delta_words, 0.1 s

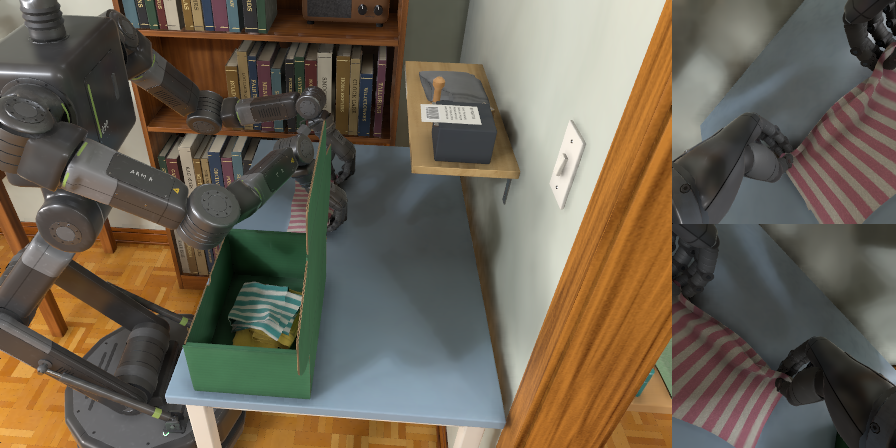R -12 833 1061, -16 99 0, 99 16 2, 0, tips 16 43 122, 21 57 125, 4 58 124, -12 53 121, -27 56 110. L 13 832 1258, -14 99 5, -95 -15 29, 0, tips 17 -42 122, 21 -57 124, 4 -57 125, -12 -53 122, -28 -56 109. Base. Camera 1623, 1 62 78, 100 -1 0

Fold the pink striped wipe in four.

R right 1 down 1t500506498i500495499m500498499r500500500 L right 1 down 1 tipleft 1 open 1t500495498i500505498m500501500r500500500l500499500 B500500500
